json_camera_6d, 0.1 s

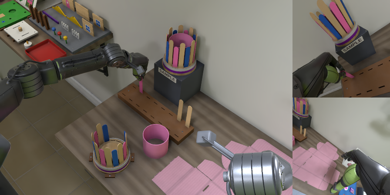R 220 183 670, 0 68 73, 71 -51 48, 96, tips 15 -12 123, 21 106 124, 4 106 125, -13 107 122, -28 104 102. L -20 -82 1303, 6 61 79, -64 63 -44, 0, tips 15 -39 124, 17 -51 125, 6 -44 70, -10 -40 62, -21 -39 56. Base. Camera 1015, 0 -68 -73
{"right": {"position": [0.220, 0.183, 0.670], "rotation": [-0.703, -0.521, 0.484, 0.711, -0.515, 0.479], "gripper": 0.096, "thumb": [0.015, -0.012, 0.123], "index": [0.021, 0.106, 0.124], "middle": [0.004, 0.106, 0.125], "ring": [-0.013, 0.107, 0.122], "little": [-0.028, 0.104, 0.102]}, "left": {"position": [-0.020, -0.082, 1.303], "rotation": [0.766, 0.478, -0.430, -0.640, 0.631, -0.439], "gripper": 0.000, "thumb": [0.015, -0.039, 0.124], "index": [0.017, -0.051, 0.125], "middle": [0.006, -0.044, 0.070], "ring": [-0.010, -0.040, 0.062], "little": [-0.021, -0.039, 0.056]}, "base": [0.000, 0.000, 0.000]}

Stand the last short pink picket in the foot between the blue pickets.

{"right": {"position": [0.221, 0.183, 0.670], "rotation": [-0.703, -0.521, 0.484, 0.711, -0.515, 0.479], "gripper": 0.096, "thumb": [0.015, -0.012, 0.123], "index": [0.021, 0.106, 0.124], "middle": [0.004, 0.106, 0.125], "ring": [-0.013, 0.107, 0.122], "little": [-0.028, 0.104, 0.102]}, "left": {"position": [-0.021, -0.094, 1.288], "rotation": [0.766, 0.478, -0.430, -0.640, 0.631, -0.438], "gripper": 0.000, "thumb": [0.016, -0.048, 0.121], "index": [0.018, -0.042, 0.122], "middle": [0.006, -0.044, 0.067], "ring": [-0.010, -0.040, 0.059], "little": [-0.021, -0.039, 0.054]}, "base": [0.000, 0.000, 0.000]}
